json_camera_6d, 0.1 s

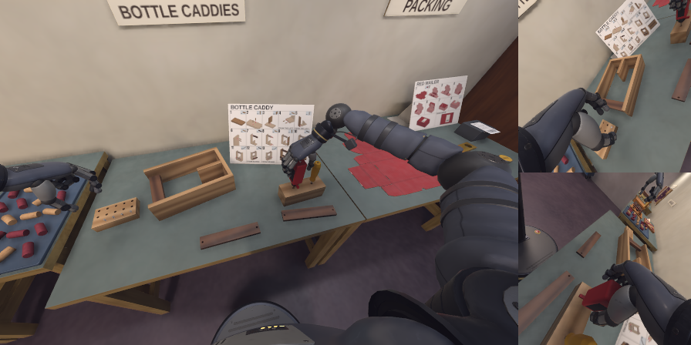R 148 -8 641, 1 66 75, -95 24 -19, 69, tips 15 5 124, 21 88 126, 4 89 126, -13 89 121, -27 90 109. L -441 62 434, 4 68 73, -27 71 -65, 42, tips 15 -18 125, 24 -75 125, 6 -76 125, -10 -40 66, -22 -40 59. Base. Head -12 47. Camera 653, 0 -68 -73
{"right": {"position": [0.148, -0.008, 0.641], "rotation": [0.302, 0.715, -0.630, -0.953, 0.236, -0.190], "gripper": 0.069, "thumb": [0.015, 0.005, 0.124], "index": [0.021, 0.088, 0.126], "middle": [0.004, 0.089, 0.126], "ring": [-0.013, 0.089, 0.121], "little": [-0.027, 0.090, 0.109]}, "left": {"position": [-0.441, 0.062, 0.434], "rotation": [0.962, 0.176, -0.211, -0.272, 0.714, -0.645], "gripper": 0.042, "thumb": [0.015, -0.018, 0.125], "index": [0.024, -0.075, 0.125], "middle": [0.006, -0.076, 0.125], "ring": [-0.010, -0.040, 0.066], "little": [-0.022, -0.040, 0.059]}, "base": [0.000, 0.000, 0.000], "head": [-0.208, 0.820]}

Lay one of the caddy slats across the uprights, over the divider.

{"right": {"position": [0.149, 0.007, 0.658], "rotation": [0.303, 0.715, -0.630, -0.953, 0.236, -0.191], "gripper": 0.069, "thumb": [0.015, 0.005, 0.124], "index": [0.021, 0.089, 0.126], "middle": [0.004, 0.089, 0.126], "ring": [-0.013, 0.089, 0.122], "little": [-0.027, 0.091, 0.109]}, "left": {"position": [-0.441, 0.062, 0.434], "rotation": [0.962, 0.176, -0.210, -0.272, 0.714, -0.646], "gripper": 0.043, "thumb": [0.015, -0.017, 0.124], "index": [0.025, -0.076, 0.125], "middle": [0.007, -0.075, 0.125], "ring": [-0.010, -0.040, 0.067], "little": [-0.021, -0.039, 0.059]}, "base": [0.000, 0.000, 0.000], "head": [-0.208, 0.820]}
